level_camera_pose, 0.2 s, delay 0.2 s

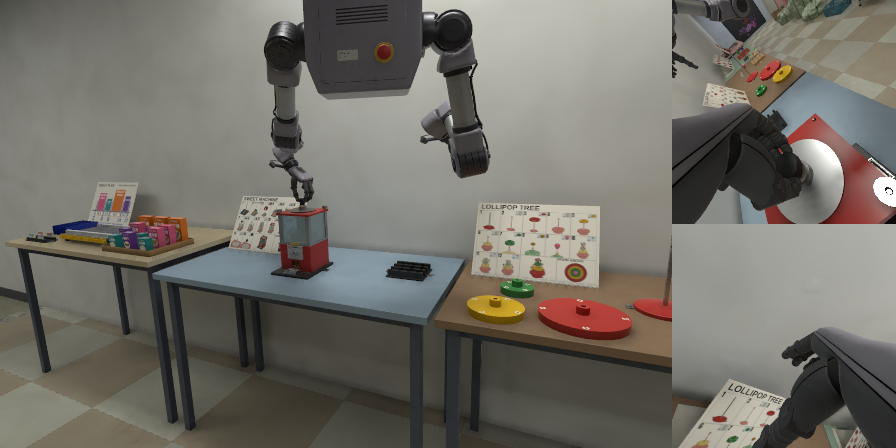R 495 90 1547, 39 92 0, 73 -31 61, 96, tips 15 -12 123, 26 105 124, 5 106 125, -16 106 122, -40 102 103. L -153 219 1673, 0 100 1, -82 -1 57, 28, tips 16 -26 124, 22 -69 125, 5 -68 124, -12 -43 56, -28 -40 51. Base. Camera 524, -1 20 98, 100 4 0
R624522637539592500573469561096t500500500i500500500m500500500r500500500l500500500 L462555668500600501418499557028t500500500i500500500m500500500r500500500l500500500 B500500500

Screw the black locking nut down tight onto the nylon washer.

R624522637539592500573470561096 L462555668500600500439500579013t502478493i499513497m500508497r500501501
